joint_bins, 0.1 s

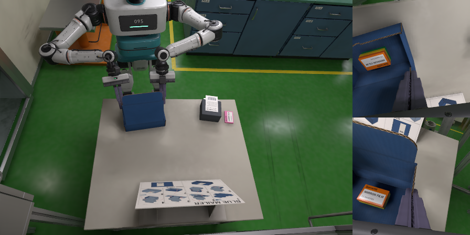R joints 74 47 -79 127 38 -82 71, 531 -153 948, 71 6 -71, 12 -99 4, 2. L joints 104 27 -103 107 -109 74 77, 534 70 949, 48 -3 -87, 13 99 4, 2. Torso joints 334. Base. Camera 1160 -85 1885, -47 19 -86, 22 97 9

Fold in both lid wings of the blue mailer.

120 123 122 133 104 118 147 0 125 125 124 138 109 133 156 0 128 128 128 128
